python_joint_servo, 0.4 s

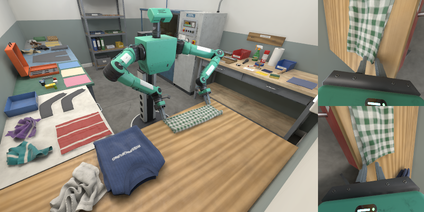R joints 94 43 -137 128 -164 70 31, 521 -237 850, 67 -8 -74, 73 -8 68, 25. L joints 76 53 -111 120 18 -59 0, 571 221 850, 67 -7 -74, -73 8 -68, 25. Torso joints 661. Base. Camera 1184 -765 1555, -66 48 -58, 57 82 3
right.servo_j([1.649, 0.758, -2.399, 2.225, -2.861, 1.215, 0.543])
right.gripper.move(0.025)
left.servo_j([1.328, 0.921, -1.936, 2.102, 0.310, -1.033, 0.008])
left.gripper.move(0.025)
torso.move(0.661)
base.move(0.000, 0.000, 0.000)

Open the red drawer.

right.servo_j([1.607, 0.831, -2.300, 2.304, -2.836, 1.284, 0.453])
left.servo_j([1.361, 0.958, -1.936, 2.181, 0.349, -1.077, -0.009])
torso.move(0.664)
base.move(0.000, 0.000, 0.001)
